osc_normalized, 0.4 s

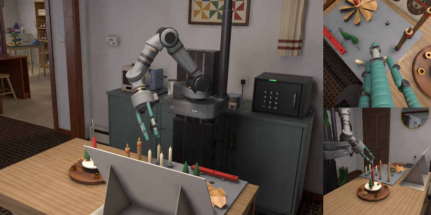R 508 75 168, 35 56 -75, 93 -15 33, 45. Base. Camera 1651 778 675, -83 -48 -27, -51 86 2

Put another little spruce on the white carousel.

[-0.126, 0.502, -0.201, 0.009, -0.011, 0.071, 0.30, 0.000, 0.000, 0.000]
